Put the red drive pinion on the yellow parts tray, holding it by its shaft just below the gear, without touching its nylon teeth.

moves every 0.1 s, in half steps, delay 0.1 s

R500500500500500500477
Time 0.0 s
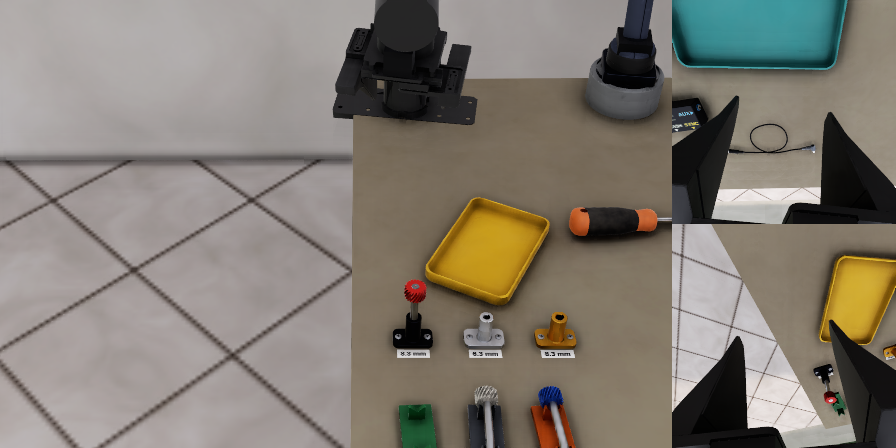C541 R521647468501600502598500481075 L655661413500600502598500481075

R498502494499506498500
R493506483499514496500
R491508472497524492500
R487510463498532489500
R483512458497536488500
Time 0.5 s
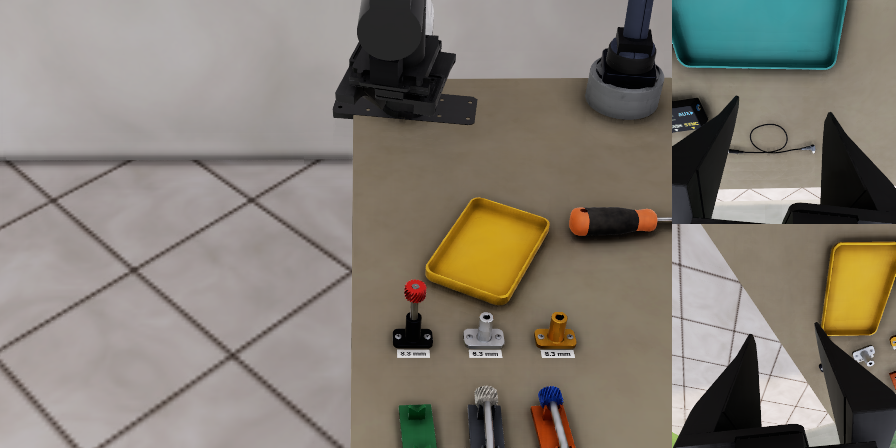C541 R519648464504600501595496470052 L655661413500600502598500481075

R483514454495536486500
R483512454495536486500
R484512452496538483500
R483512451496538483500
R483514451496538483500
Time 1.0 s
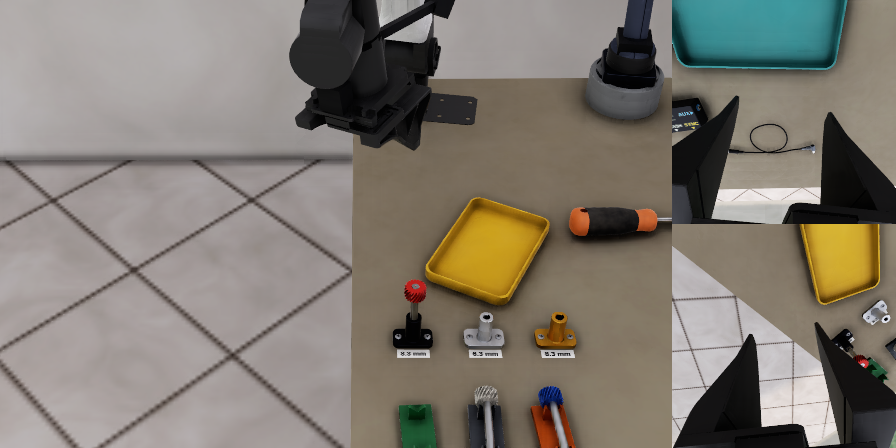C541 R515651453516599494580484443052 L655661413500600502598500481075

R484514452498536482500
R486514454499536481500
R487516453499536481500
R490516454499536481500
R491516455500534478500
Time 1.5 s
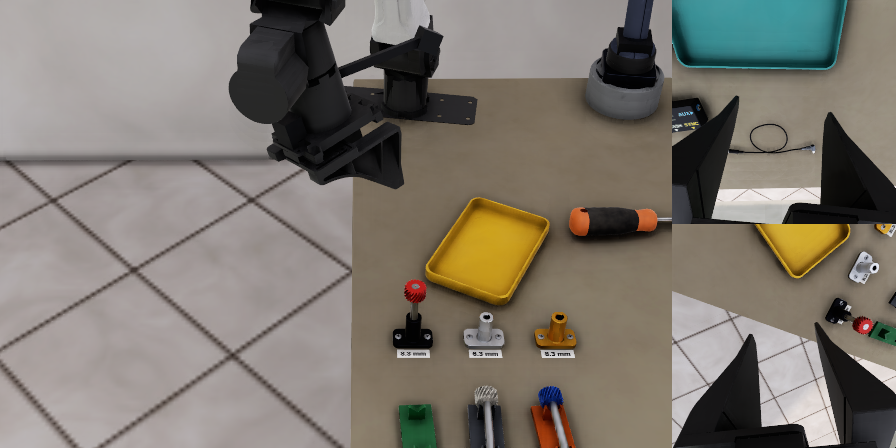C541 R512655442527595486556473422052 L655661413500600502598500481075

R489518456501534477500
R492520457501534477500
R495518460503532476500
R497518461505532475500
R497520463506530474500
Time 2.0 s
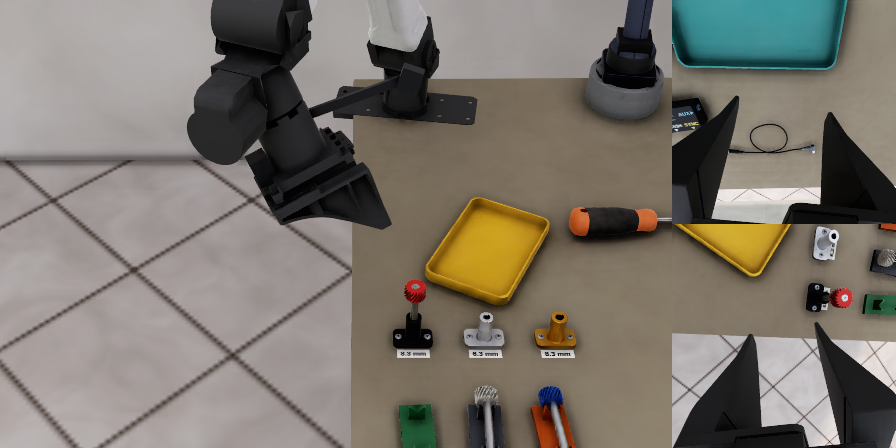C541 R510659432540589478526466410052 L655661413500600502598500481075

R498520465506530474500
R500520468506530474500
R501520470508528473500
R502520472511526470500
R505520475513526469500
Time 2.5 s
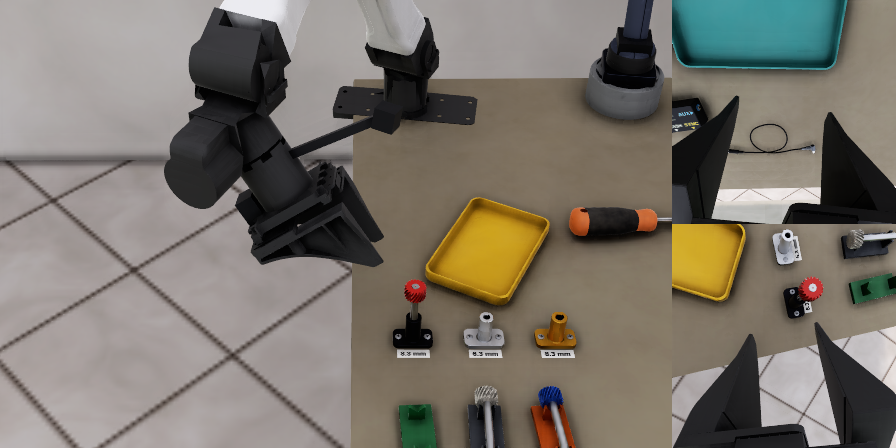C541 R510663424553580471495469405052 L655661413500600502598500481075

R506518477513526469500
R508518480513524469500
R511520480513522469500
R513522484516520470500
R511522488517520472500
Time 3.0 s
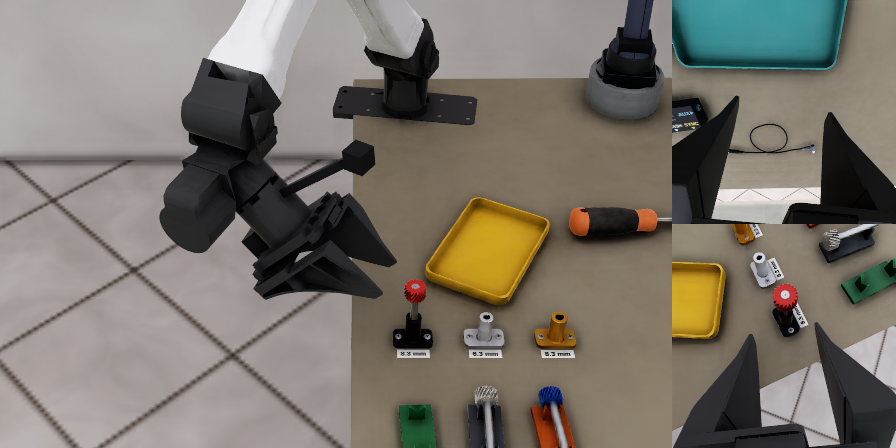C541 R513668419566568467470484406052 L655661413500600502598500481075

R510520490514518474500
R510516493511514478500
R507510495509508484500
R503506498
hold
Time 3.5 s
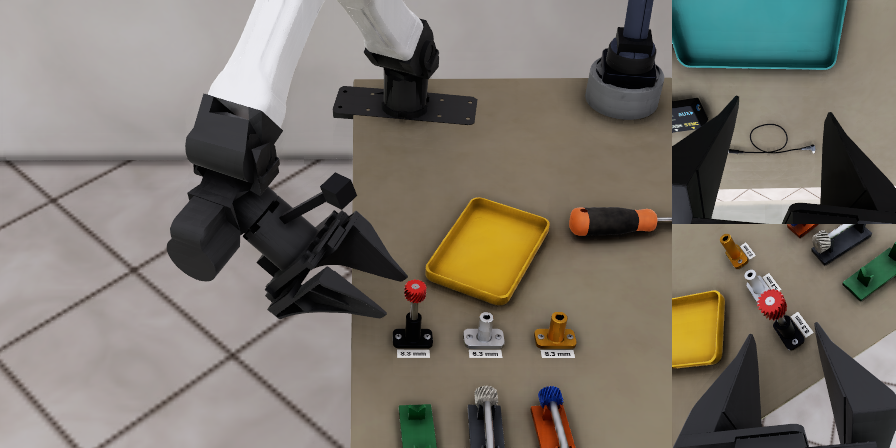C541 R515671417573559466458500409052 L655661413500600502598500481075

hold
R508506497499498498500
R517512496496496498482
R523514494493496497500
R523514494493496497500
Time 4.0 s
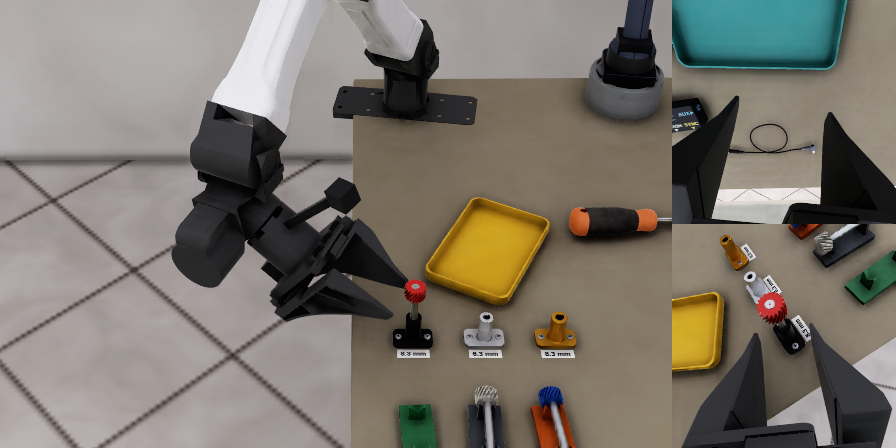C541 R517672416574558466459498409035 L655661413500600502598500481075

R521514495493496497500
R518510498494496499500
R512508499
hold
hold
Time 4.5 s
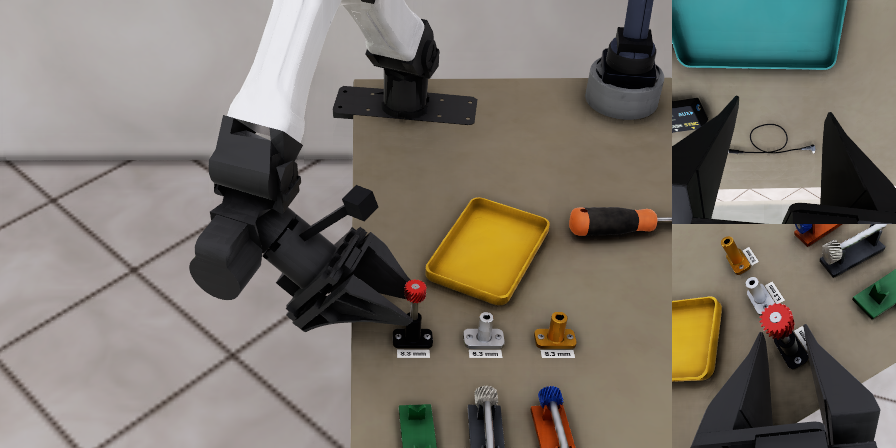C541 R520674415575556465462494408034 L655661413500600502598500481075

hold
R504502499501500497491
R506502498501500497466
hold
hold
hold
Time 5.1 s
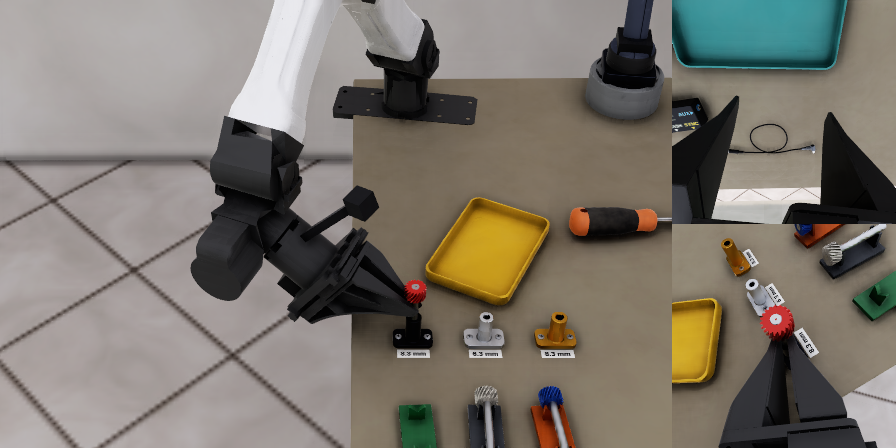C541 R521674415575556465462494408007 L655661413500600502598500481075

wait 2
R503490498
R503474498
R503460498
R503450498
R502442496
R502444496
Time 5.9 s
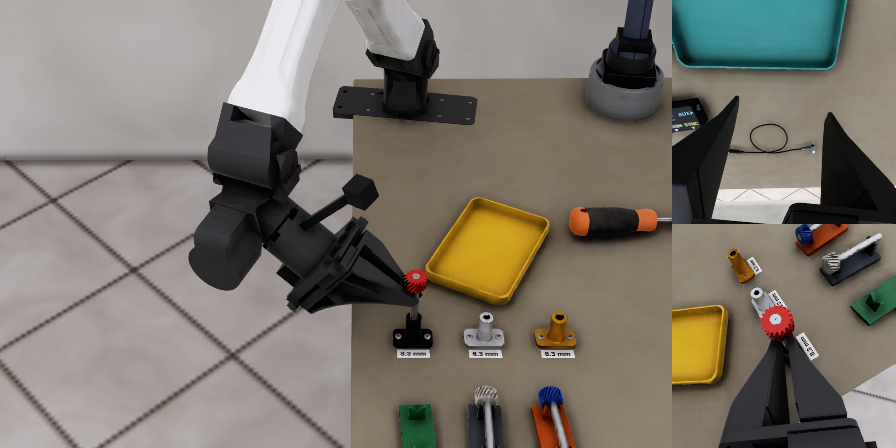C541 R521669415575556466462496408007 L655661413500600502598500481075

R503462498
hold
hold
hold
R506488505500498510500
R511486512499496520500
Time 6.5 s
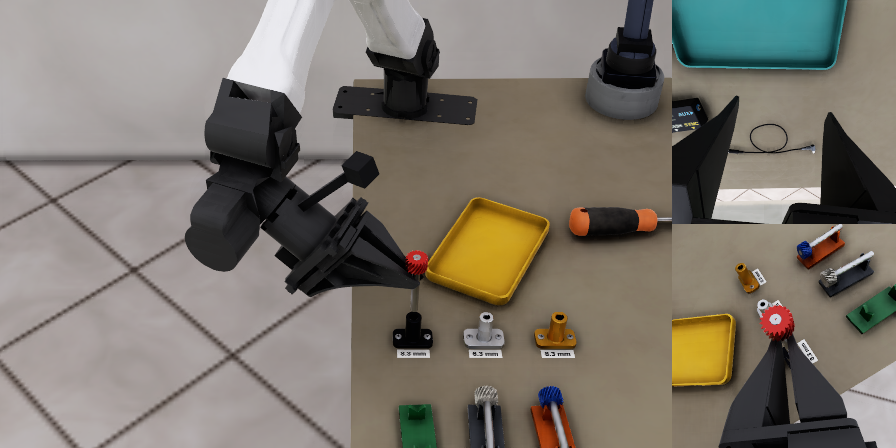C541 R521664415575557466462495408007 L655661413500600502598500481075

R515484519500496529500
R517488525504494534500
R519490528506494537500
R521492531505492540500
R526494535505490540500
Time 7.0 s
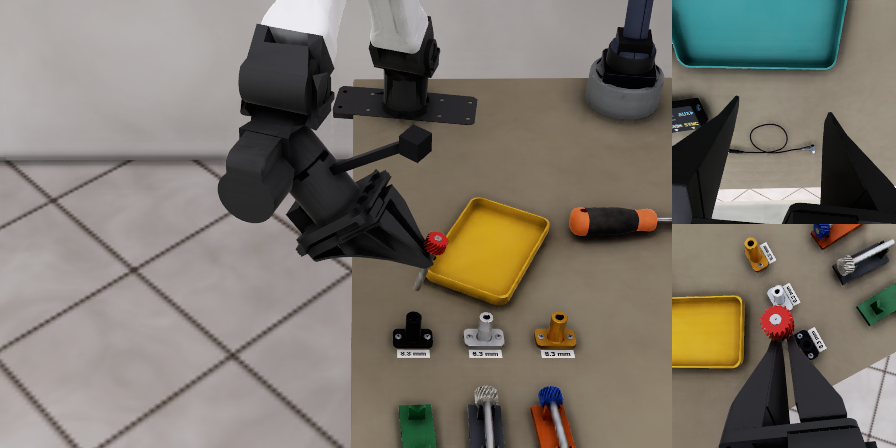C541 R524662420558576471469488406007 L655661413500600502598500481075

R529498538504490538500
R531502542503490539500
R530504545503488539500
R530504540503486539500
R529506538504486538500
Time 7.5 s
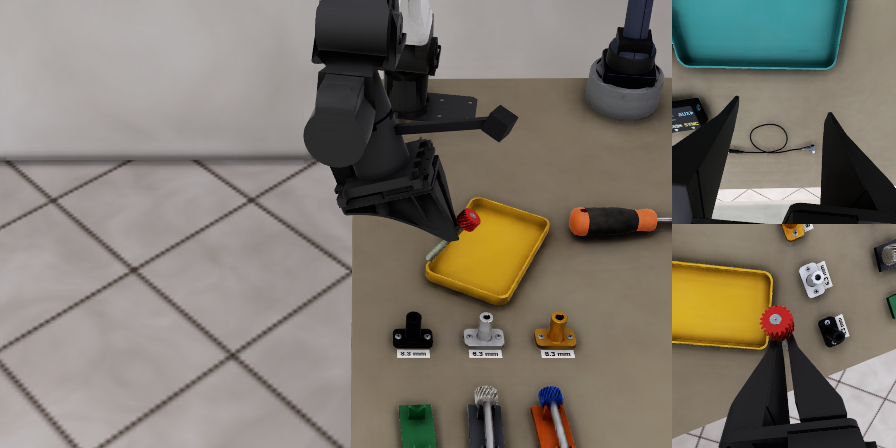C541 R532662430531593479483484403007 L655661413500600502598500481075

R530510540504484538500
R528512541503484537500
R526514538503482537500
R525518534502482538500
R523520530503482537500
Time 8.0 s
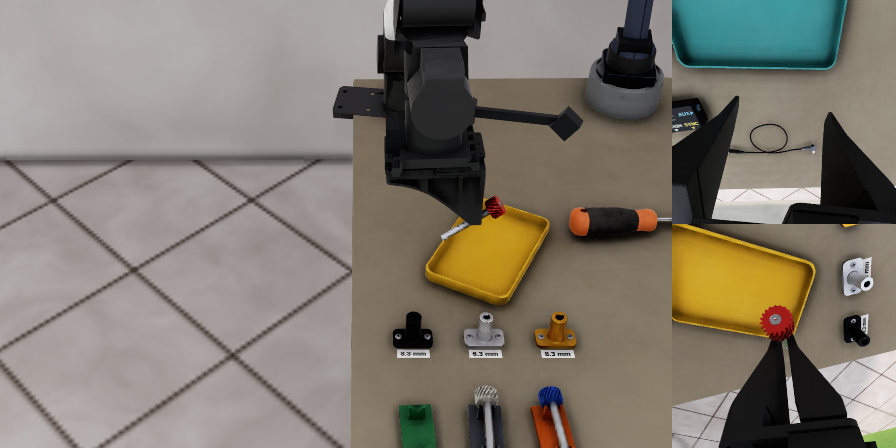C541 R539666439503599485503485401007 L655661413500600502598500481075

R520524530503482537500
R517526525503480537500
R513530523503480537500
R510530518504482534500
R509532516505484533500
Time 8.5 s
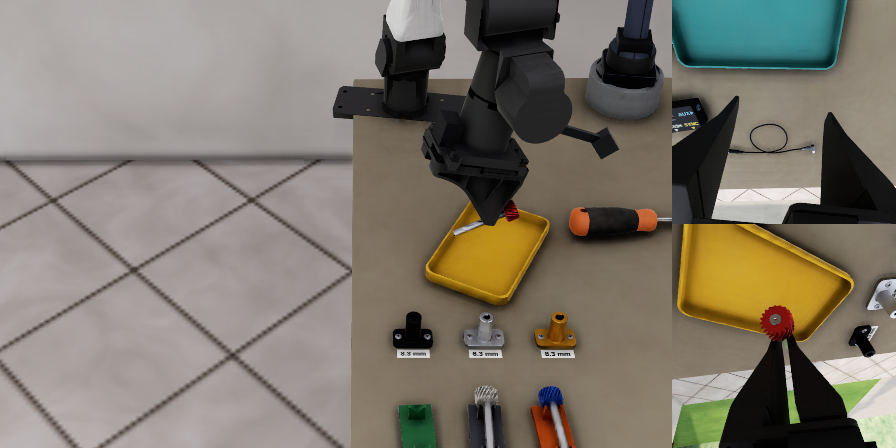C541 R543672445474596486523492403007 L655661413500600502598500481075

R505528511505486528500
R503522508504488524500
R501512504
R499506503502498506500
hold
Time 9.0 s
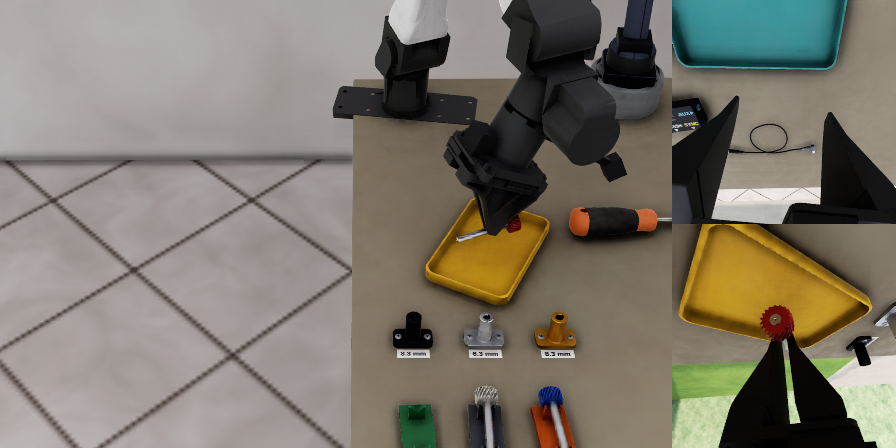C541 R544677447459590486532500405007 L655661413500600502598500481075

hold
R500510500
R504518502
R505524504500500500500
R505526504
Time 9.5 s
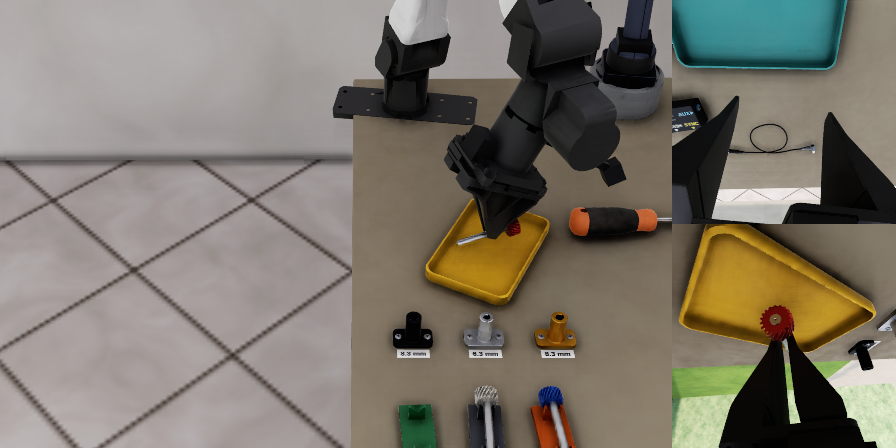C541 R545680448459590486532500405007 L655661413500600502598500481075

R502524503
R502520503
hold
R501506502
hold
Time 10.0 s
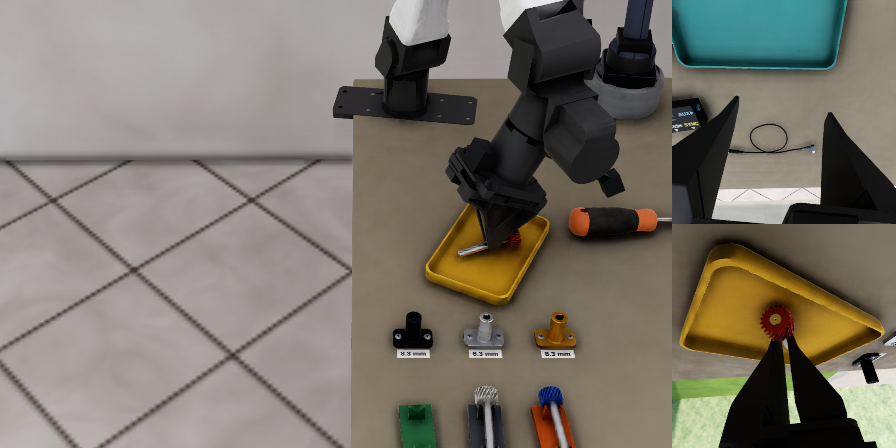C541 R545684448459590486532500405007 L655661413500600502598500481075

hold
R501502502502500499537
hold
R503502501
hold
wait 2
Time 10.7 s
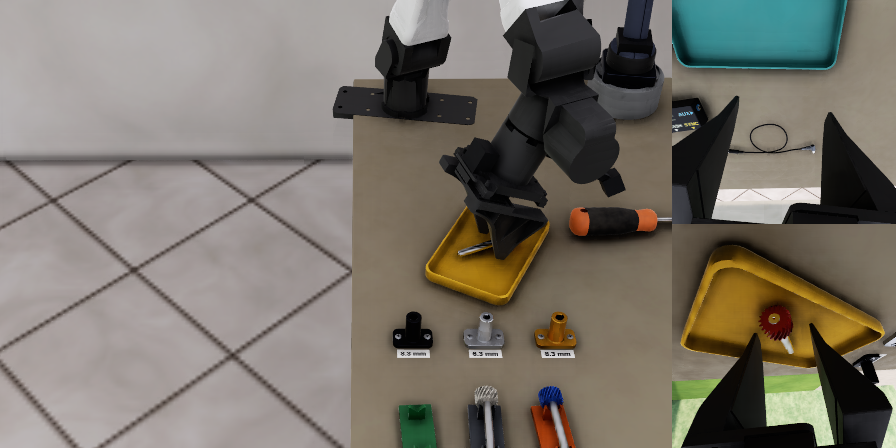C541 R545684449459590486532500405044 L655661413500600502598500481075

R502494499500500500500
R501478497
R501456497
R503434501
R500418500
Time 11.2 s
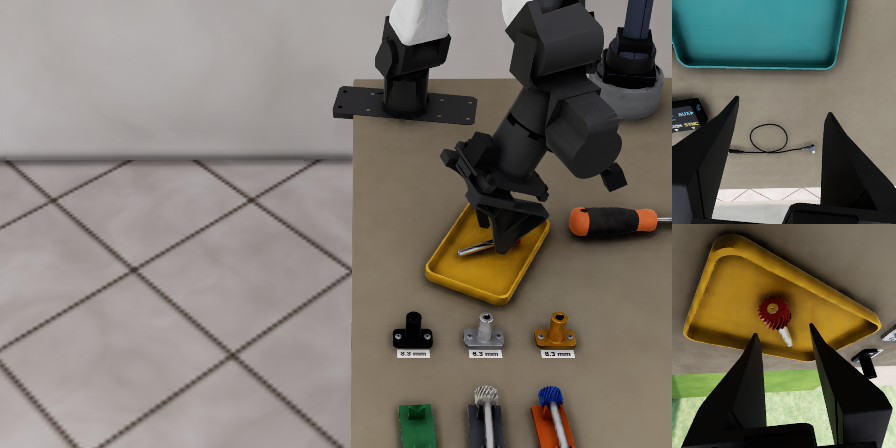C541 R545680449459590487532501405044 L655661413500600502598500481075

R502408499
R502412499
R500422500
R502444499
R502470499
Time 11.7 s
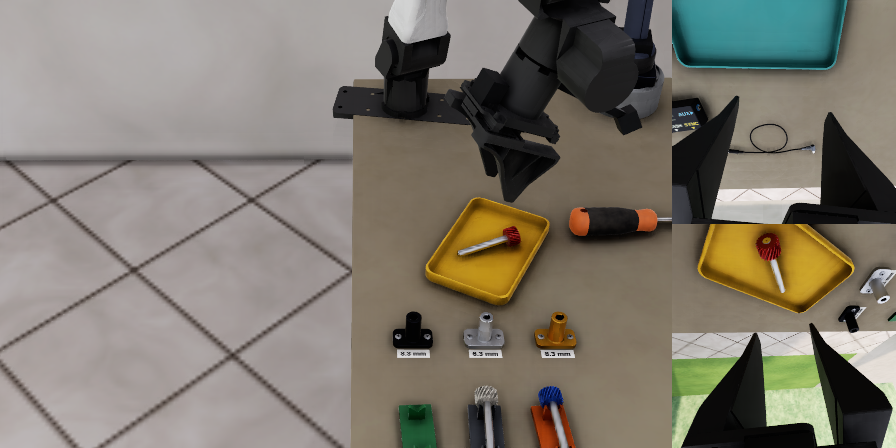C541 R545660448459590487532501405044 L655661413500600502598500481075

hold
hold
hold
hold
hold
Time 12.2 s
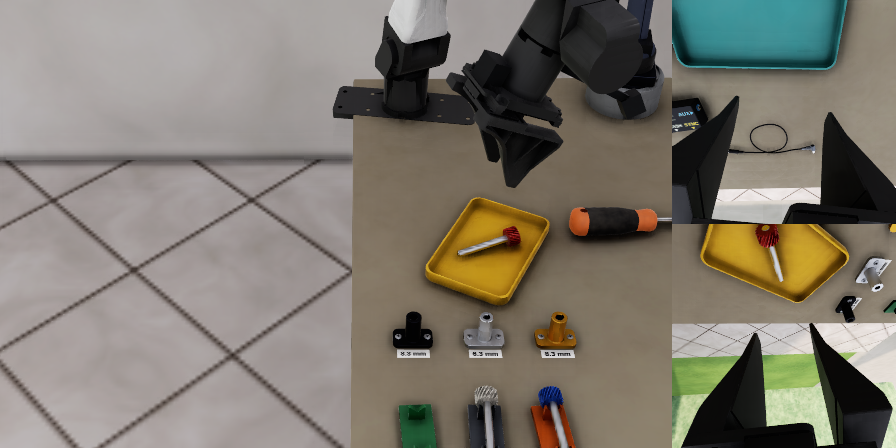C541 R545657448459590486532501405044 L655661413500600502598500481075

hold
hold
hold
hold
hold
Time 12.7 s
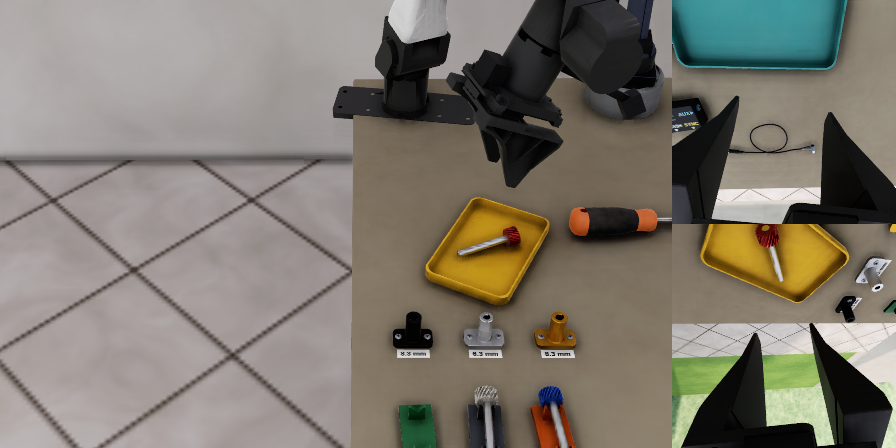C541 R545657448459590486532501405044 L655661413500600502598500481075

done
